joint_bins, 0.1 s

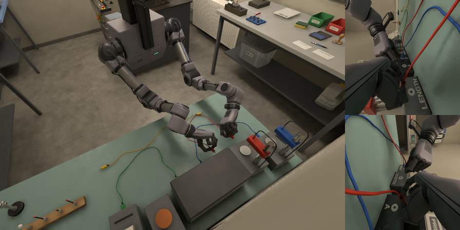R joints 40 -14 80 20 -63 -87, 741 -76 67, 77 -7 -64, 21 96 15, 0, tips 13 36 108, 22 57 110, 5 45 62, -12 43 55, -28 41 50. L joints 47 -8 70 42 -69 -104, 751 54 69, 77 -18 -61, 11 98 -15, 1, tips 16 -35 108, 22 -57 109, 5 -45 62, -12 -43 56, -28 -40 50. Torso joints 348. Base. Camera 939 -423 815, -52 34 -78, 60 80 -5

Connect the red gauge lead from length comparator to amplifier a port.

131 127 120 122 127 138 0 128 128 128 128 128 128 128 128 128 128 128 128 128 128 128 128 128 124 128 132 126 0 128 128 128 128 128 128 128 128 128 128 128 128 128 128 128 128 128 128 128
